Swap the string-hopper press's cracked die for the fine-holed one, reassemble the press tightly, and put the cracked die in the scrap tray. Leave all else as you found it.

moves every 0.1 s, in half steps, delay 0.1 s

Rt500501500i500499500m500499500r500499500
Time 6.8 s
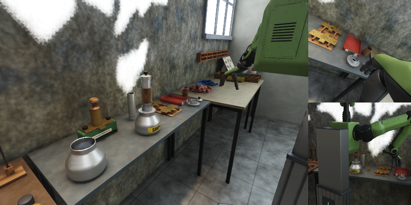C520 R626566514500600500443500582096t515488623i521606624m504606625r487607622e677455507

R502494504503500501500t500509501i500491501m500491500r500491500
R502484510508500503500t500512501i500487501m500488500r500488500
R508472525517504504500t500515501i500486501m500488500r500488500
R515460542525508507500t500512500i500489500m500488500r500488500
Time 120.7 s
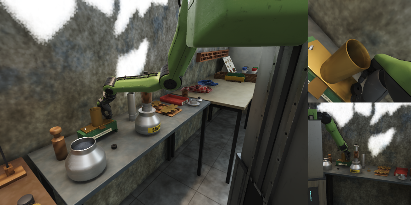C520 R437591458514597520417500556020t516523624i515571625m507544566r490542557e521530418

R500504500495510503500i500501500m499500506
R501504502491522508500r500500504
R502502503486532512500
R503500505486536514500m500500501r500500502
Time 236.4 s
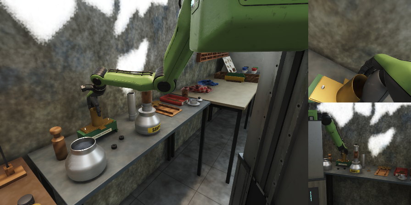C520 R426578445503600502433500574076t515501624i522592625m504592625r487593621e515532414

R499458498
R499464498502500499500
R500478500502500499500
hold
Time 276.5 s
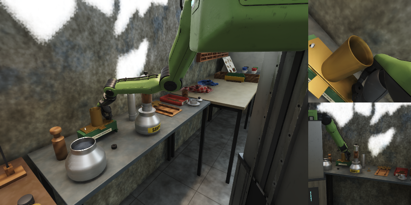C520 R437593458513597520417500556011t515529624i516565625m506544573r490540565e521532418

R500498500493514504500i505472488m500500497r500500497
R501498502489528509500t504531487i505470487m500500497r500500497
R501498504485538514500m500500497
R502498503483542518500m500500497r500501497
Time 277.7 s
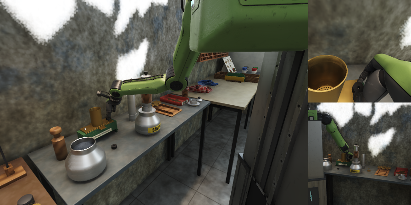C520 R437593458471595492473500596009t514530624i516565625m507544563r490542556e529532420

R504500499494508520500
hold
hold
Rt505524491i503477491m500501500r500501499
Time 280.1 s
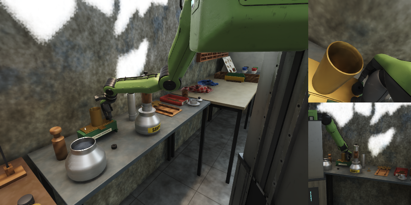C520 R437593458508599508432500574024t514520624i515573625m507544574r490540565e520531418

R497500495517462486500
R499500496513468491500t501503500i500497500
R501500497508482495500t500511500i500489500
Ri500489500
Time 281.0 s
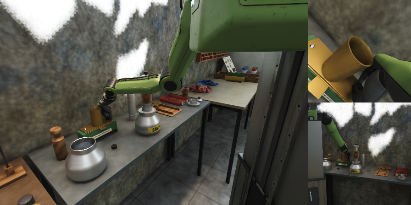C520 R437593458513597520417500556012t515528624i515565625m506544572r490541564e521532418

R502500499500502500500t501518495i503482494m500500497r500500497
R501498502493514504500t500510497i501489497m500500497
R501500502489528509500t501512497i500487496m500500497r500501497
R502500503484536513500t502516495i502483494m500500497r500501497
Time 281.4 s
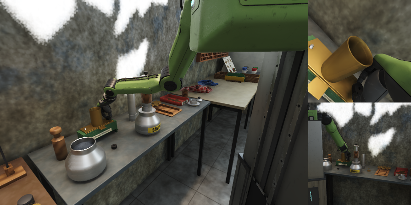C520 R437593458512598516421500562012t514528624i516565625m507544568r490541560e521531418

R505498504484542515500t503511497i501488497m500500497
R505498504484544520500t504513496i501487496m500500497r500501497
R507498503484544523500t505516495i501484495m500500497
R507498503485542524500t506519494i502481493m500501498r500501498
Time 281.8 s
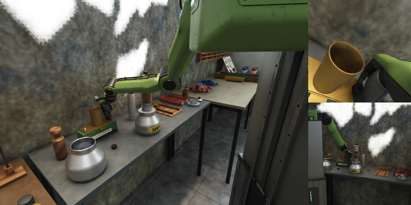C520 R437593458504600504439500580011t512529623i516564625m507544565r490542558e521531418

R508500502484540527500t508522493i503478492r500501499
R510500501486536533500t509525491i504476490
R511500502486530538500t512528489i505473488
R511502502488524537500
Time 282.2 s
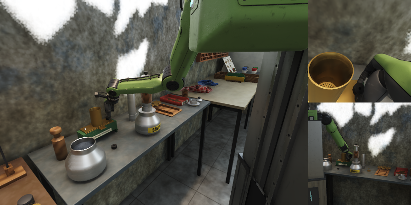C520 R437593458483598494464499593010t509530623i516564624m507545563r490543556e525531419

R513502501489516531500t514527489
R507500500493508519500i505473489
hold
hold
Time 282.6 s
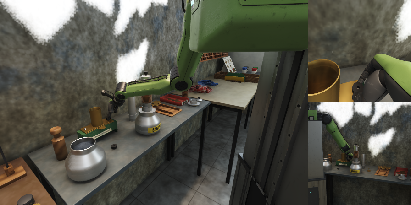C520 R438593459462592491476500597010t515529623i515564624m507545563r490543556e532532421

Rt505522492i503480492
Rt502507498i501493498
Rt500499500i500501500
Rt500498500i500502500
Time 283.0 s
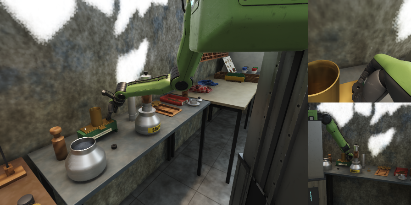C520 R438593459462592491476500597011t515528623i515565625m507545563r490543556e532532421

Rt500497500i500503500
R501500497t500496500i500503500
Rt501493500i500506500m500499505r500498504
Rt500495501m500500506r500499505
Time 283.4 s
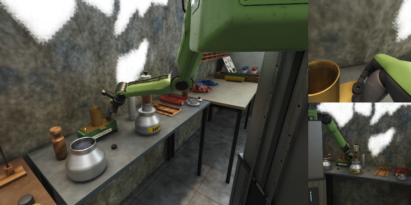C520 R438593458462592491476500597017t515525623i515568625m507545563r490543556e532532421

Rt500497501i500503501m500500506r500499505
Rm500500506r500499506
hold
R497500499506496487500m500499504r500499504
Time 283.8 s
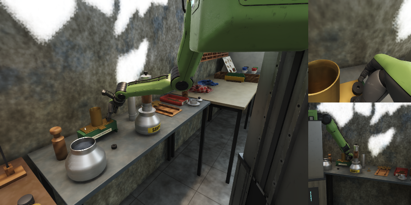C520 R438593458462592490476500597023t515520624i515573626m507544572r490541564e532532421

R494498499509488473500
R490498499512480463500i500501500
R492498498514474462500
R493498497513468465500
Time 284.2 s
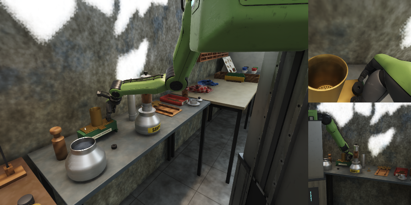C520 R437593458481598494466499594023t515520624i515573626m507543574r490540566e527532420

R496498498514462470500
R496498498516458473500
R496498498516458477500
R495500496516456480500
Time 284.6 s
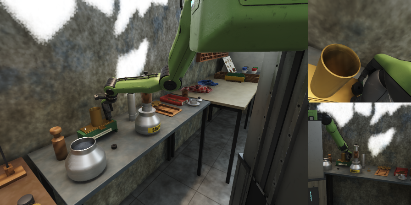C520 R437593458504600503441500581023t515520624i515574626m507543574r490540566e521531418

R497500495517456482500
R498500494516462485500
R499500496512468490500t500504500i500495500
R499500498508480495500t500512500i500487500
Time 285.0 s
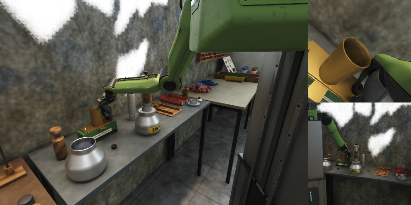C520 R437593458513598517421500561023t515520624i515574626m507543574r490540566e521531418

Rt500504500i500494500
Rt501510498i501490497m500500499r500500499
Rt502521493i503480492m500500497r500500497
Rt503533487i505470486
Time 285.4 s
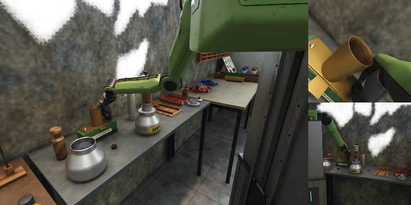C520 R437593458513597520417500556011t515528624i516564625m507544573r490540565e521532418

R501500497498502501500t503533487i505470487m500500497r500500497
R500498500493514504500t504532487m500500497r500500497
R501498502488528510500m500500497
R502498503485538514500i505469486m500500497r500501497
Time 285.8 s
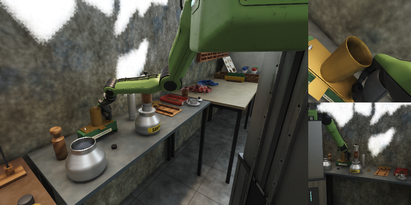C520 R437593458512598515423500564009t514530624i517564625m507544569r490540561e521531418

R502498503482542516500m500500497r500501497
R503500505483544518500
R505498504484544523500t508531487m500500497r500501498
R508500505485542524500
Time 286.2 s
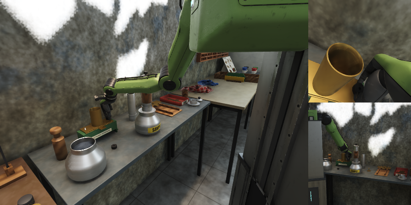C520 R436593458502600502443500582009t511530624i515564625m507544566r490541558e521531418

R509500503485540529500t510531487i506470487m500500497r500501498
R511500502486536533500
R511502502485530536500m500501499r500501499
R511502502488522536500
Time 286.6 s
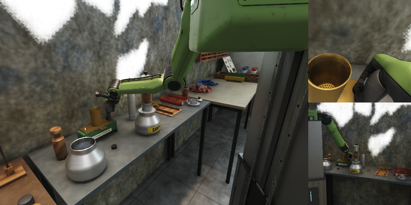C520 R437593458480598494467499594009t511530624i515564625m507544563r490542556e525531419

R511502502490516533500
R508502502493508519500
R506502501497504507500t511531487i506470487
hold
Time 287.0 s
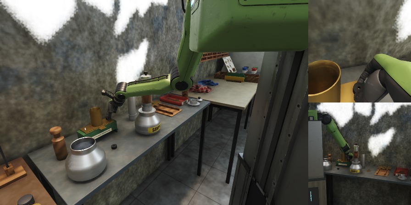C520 R437593458461592490475500597009t511530624i515565625m507545563r490543556e532532421

hold
R503500501500500500500t509524491i504477491
Rt503508498i501492498
Rt500499500i500501500
Rt500498500i500502500
Rt500497500i500503500
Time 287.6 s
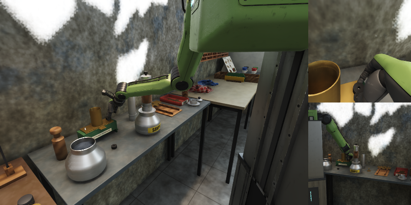C520 R437593458461591490476500597011t511529624i515566625m507545563r490543556e533532421

R503500501t500496500i500503500
Rt502492500i500507500m500499505r500498504
Rt503493500i500505500m500500506r500499505
Ri500502500m499500506r500500506
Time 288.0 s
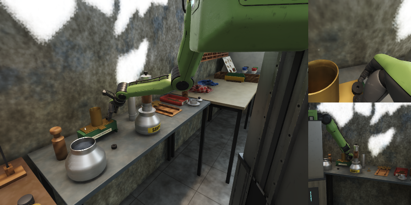C520 R438593459461592490476500597018t511524624i515571625m507544564r490542557e533532421

Rt502499501m499500506r500499506
R497500499501500497500
R497498499505496485500m500499503r500499503
R494498499509490473500m500500502
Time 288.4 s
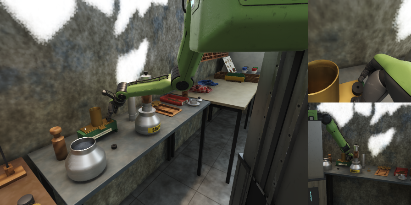C520 R438593459462592490476500597024t514520624i515573625m506544572r490541564e533532421

R492498498512480463500
R491498497513472461500
R492496498513466465500
R493498497514462470500
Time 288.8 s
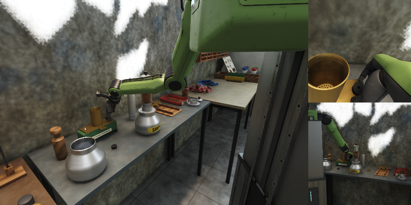C520 R437593458485599495463500593023t515520625i515573625m506543574r490541565e525531419

R496500498514460474500
R498500497516458477500
R497500495517456479500
R497500495517456482500
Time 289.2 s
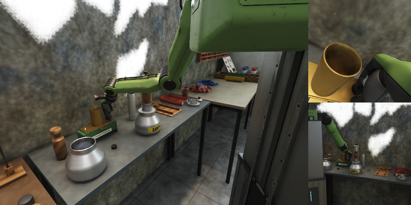C520 R437593458505600504439500579023t515520625i515573625m506544574r490541565e521531418

R497500495516460485500
R498500497514468488500t500505500i500496500
R499500498508480495500t500512500i500488500
Rt500509500i500490500
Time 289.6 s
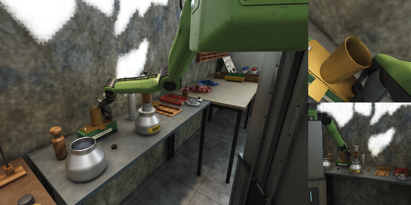C520 R437593458514597519418500557020t515523625i515571625m506544574r490541565e521532418

Rt501513497i501488497m500500499
Rt503528489i504475489m500500497r500500497
Rt506542479i508462479
R500498500498502501500t506544476i508460477m500500497
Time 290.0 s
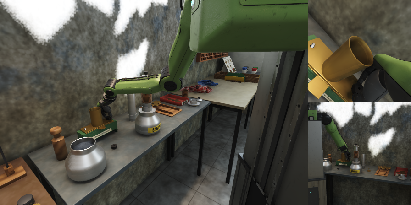C520 R437593458513597520417500556011t514528624i515565625m506544572r490541564e521532418

R500498500493514504500t508545475i509460476m500500497r500500497
R501496502489528509500m500500497
R501496504484538513500i508459476m500500497r500501497
R502496506484542515500t511542477m500500497r500501497
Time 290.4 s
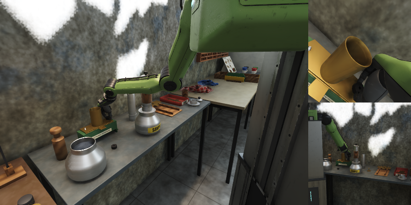C520 R437593458512598515423500563009t511530624i516565624m506544569r490541561e521531418

R504496507483544518500i507460477m500500497
R507498507484544523500t509540478i507461478m500500497r500501497
R508498509485542524500
R510498508486542526500t512540478i506461478m500501498r500501498
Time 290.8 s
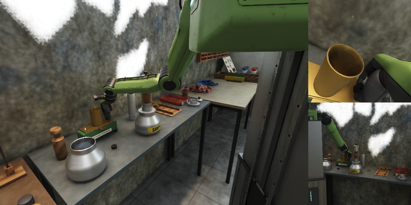C520 R436593458498600499448500585008t510532623i517564624m506544565r490542557e522531418

R513498508486538530500
R514500507487532535500t515541478i506460478
R516500506489524534500
R516500506489518531500
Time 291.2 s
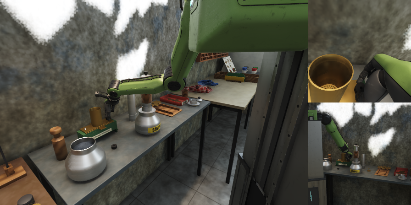C520 R436593458478597493468500595007t509532623i518564624m506545563r490543556e526532419

R514500507493510519500t516539478i506459477m500500499
hold
R512498507
R512498507500502500500t516538479
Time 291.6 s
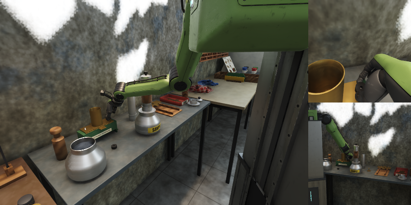C520 R436593457463592490475500597007t510533622i518565625m506545563r490543556e531532420

hold
hold
Rt511530486i503467484
Rt503511497i500488497
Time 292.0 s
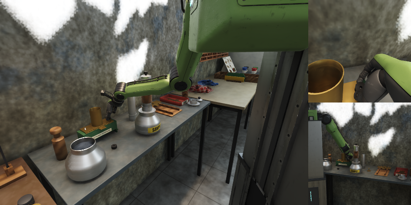C520 R436593458462592490475500597007t513533623i518565625m506545562r490543556e532532420

Rt499500500i500501500
Rt499499500i499502500
Rt499498499i500503499
Rt499498499i500503500
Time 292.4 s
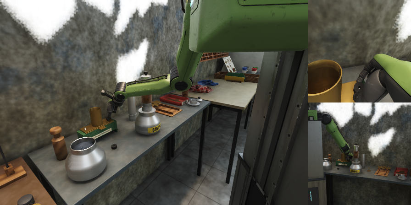C520 R437593458463592491476500597012t513529624i518568625m506545562r490543556e532532421

R500500500t501490500i499508500m500499505r500498504
Rt502489501i498506501m500499506r500499505
R496500498501500497500t502493501i497502500m500501507r500500506
R496498498505494485500t501499501m500500506r500499506
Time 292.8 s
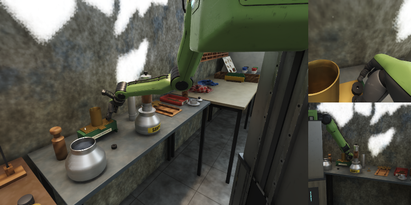C520 R438593458463592491476500597025t514520624i516575625m506544567r490542560e532532421

R494498499509488473500m500500505
R493498500510480465500t501501500m500499504r500499503
R492498498512474463500m500500502r500500502
R494498499514466467500m500500501
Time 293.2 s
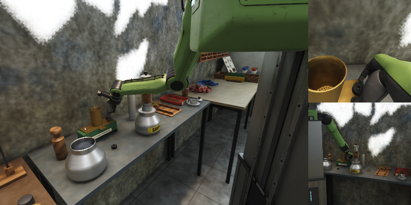C520 R437593458479598493468500595024t514520624i515574625m506544573r490540565e526532420

R496498498515462471500
R496498498514460474500
R495500496516458477500
R497500495516456480500
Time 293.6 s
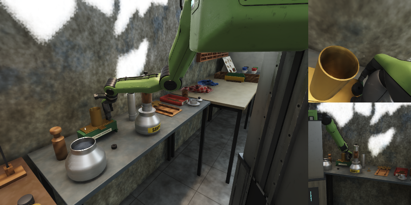C520 R437593458502600501445500583024t515520624i515574625m506544574r490541566e521531418

R497500495517456482500
R498500497516462485500
R499500496512468490500t500503500i500497500
R501500497508482495500t500511500i500489500
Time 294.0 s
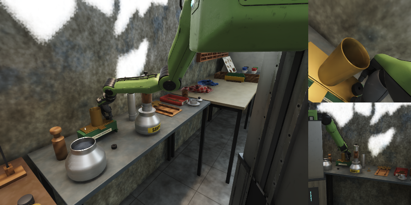C520 R437593458513598516422500563024t515520624i515574625m506544574r490541566e521531418

Rt500511500i500489500
Rt500502500i500497500
R500502500500500500500t501512496i502487496m500500499r500500499
Rt504530488i506470487m500500497r500500497
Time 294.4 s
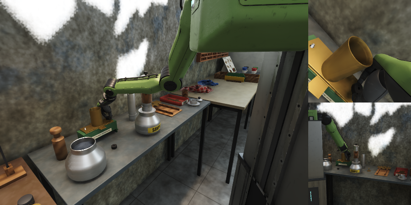C520 R437593458514597520417500556012t515528624i515566626m506544574r490541566e521532418

R499500498t506544476i509458475
Rt506543477m500500497r500500497
R499498498498502501500t506544476i509458475m500500497r500500497
R500498500494514506500m500500497
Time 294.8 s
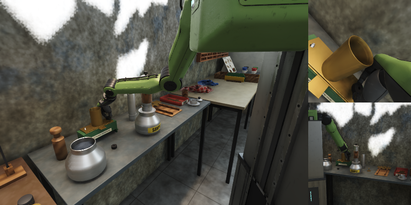C520 R437593458514597520417500556009t515530623i515564624m507544571r490541563e521532418

R499498503489526509500t507543476m500500497r500501497
R501498504484536513500
R501498504484542515500t509542477m500500497r500501497
R503498505483544518500t510541478i508459477m500500497
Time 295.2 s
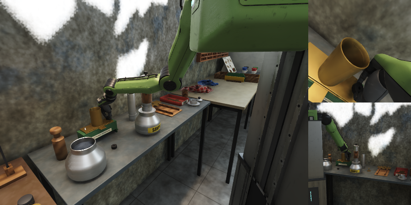C520 R437593458509599509430500571008t511531623i516564625m507544567r490542559e520531418

R506498506484544520500
R508498505485542524500t514540480i507461479m500501498r500501498
R508498505486540526500t516539480m500501498
R510500505486536530500t518538481i506463480
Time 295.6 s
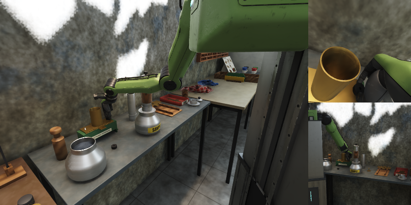C520 R436593458496600498451500587008t505531622i517564624m507544564r490542557e522531419

R512500504487532532500t521538482i506464481
R514500503487526532500t522537482i505465482
R514502503491518530500
R511502502493510519500t523535483i505465482
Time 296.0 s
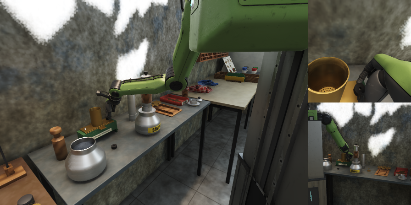C520 R436593458470595492473500596007t504533622i518564625m507545563r490543556e530532420

Rt524534484i505466483
Rt524533485
R508500505500502500500t524532485i505466484
hold
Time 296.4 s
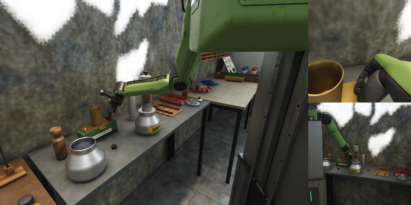C520 R437593458464593491475500597008t506532622i517565625m507545563r490543556e531532420

Ri505468485
Rt516525491i503475490
Rt506509498i501491498
Rt499500500i500501500
